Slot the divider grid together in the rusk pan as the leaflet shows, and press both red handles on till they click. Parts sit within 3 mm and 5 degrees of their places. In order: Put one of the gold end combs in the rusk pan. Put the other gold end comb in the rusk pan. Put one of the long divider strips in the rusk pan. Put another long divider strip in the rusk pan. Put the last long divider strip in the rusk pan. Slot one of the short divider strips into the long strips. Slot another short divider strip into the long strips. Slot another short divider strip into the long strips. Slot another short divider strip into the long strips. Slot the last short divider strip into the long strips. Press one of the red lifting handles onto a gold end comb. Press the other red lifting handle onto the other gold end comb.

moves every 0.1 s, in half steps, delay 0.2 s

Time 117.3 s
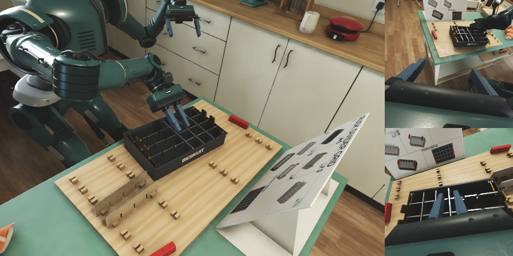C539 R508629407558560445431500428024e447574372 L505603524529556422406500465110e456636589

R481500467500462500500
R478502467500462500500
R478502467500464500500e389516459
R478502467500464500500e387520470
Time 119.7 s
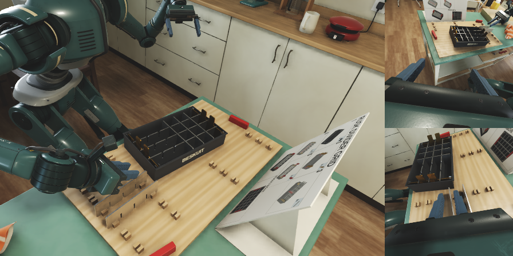C539 R478635367552560561576501434024e377589353 L505603524529556422406500465110e456636589

hold
R499518497
R499536497500500500494
R498540499
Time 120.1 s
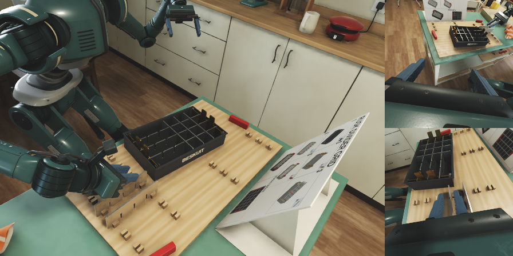C539 R477637367552560561576500435024e378589352 L505603524529556422406500465110e456636589

R500532500
R500518500
R500506500
hold
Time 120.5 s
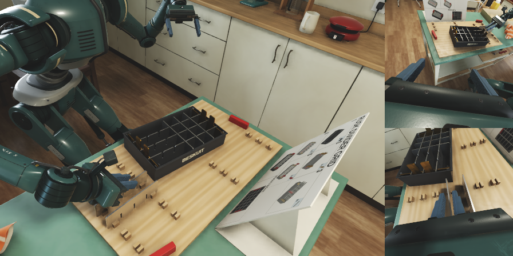C539 R477645366552560561576501435018e380588352 L505603524529556422406500465110e456636589

R500500500500500500482
hold
hold
hold
R500494500
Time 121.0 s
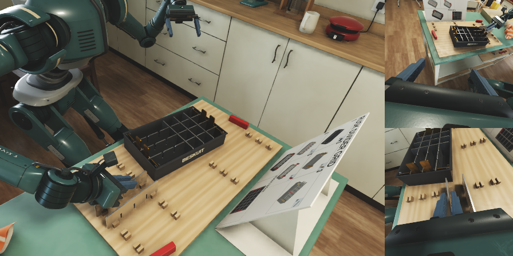C539 R477645366552560561576501435007e380588352 L505603524529556422406500465110e456636589

R500470500
R500442500
R500416500
R502402504500504500500
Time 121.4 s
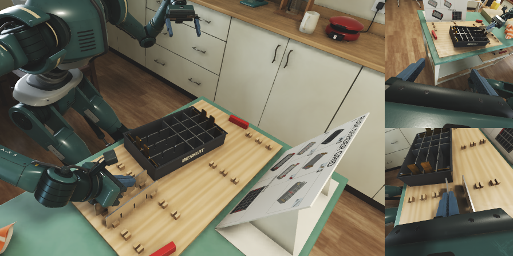C539 R477643366552560561576501435002e379588352 L505603524529556422406500465110e456636589

R514414511500516500500
R523436519502528501500
R527464524502534501500
R529484525500538500500
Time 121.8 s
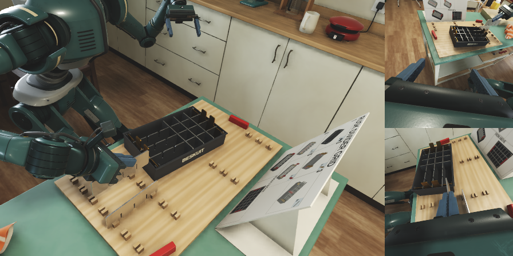C539 R479624367555560558572500431002e375589353 L505603524529556422406500465110e456636589

R529496525501538498500
R529500525500538500500
R527500524500538500500
R526500526500538500500
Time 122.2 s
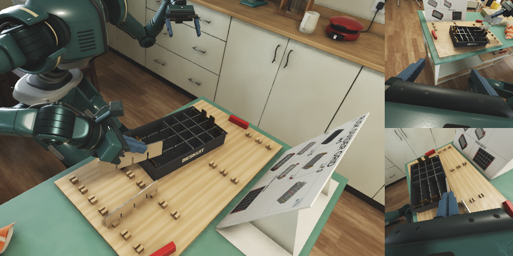C539 R485619373569560541551501414002e372590354 L505603524529556422406500465110e456636589

R525500525500538500500
R525500525500538500500
R522500525500538500500
R520502524500540500500
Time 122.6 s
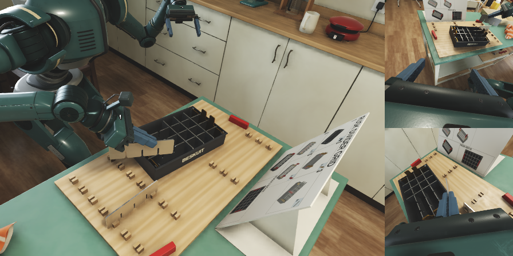C539 R491619379577560519524500403002e374588353 L505603524529556422406500465110e456636589

R520500524500540500500
R519500526500538500500
R516500527501538498500
R516500527501540498500
